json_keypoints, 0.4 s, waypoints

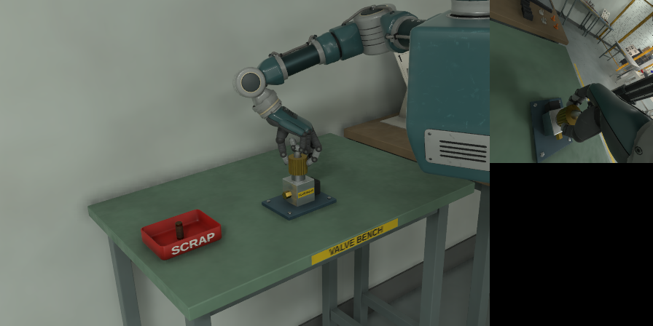R 470 -232 117, -1 0 -100, -91 -41 1, 35, tips 15 22 124, 24 71 125, 6 74 125, -10 40 64, -21 39 58. Base. Camera -107 854 604, 52 -77 -37, -84 -54 -6
{"arm": {"points": [470.6, -232.1, 237.2, 494.7, -220.2, 117.0, 444.5, -243.1, 117.4], "thumb": [15.3, 22.2, 124.1], "index": [23.6, 70.8, 125.3], "middle": [6.3, 74.0, 125.0], "ring": [-9.9, 40.3, 64.3], "little": [-21.4, 39.2, 57.8]}, "base": [0.0, 0.0, 0.000]}

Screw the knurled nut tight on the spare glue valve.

{"arm": {"points": [467.8, -233.2, 236.6, 486.6, -234.2, 116.4, 447.1, -231.3, 116.8], "thumb": [17.0, 45.1, 118.1], "index": [22.6, 59.3, 122.3], "middle": [6.3, 62.0, 121.0], "ring": [-9.9, 40.3, 60.1], "little": [-20.3, 40.2, 54.3]}, "base": [0.1, -0.1, 0.000]}
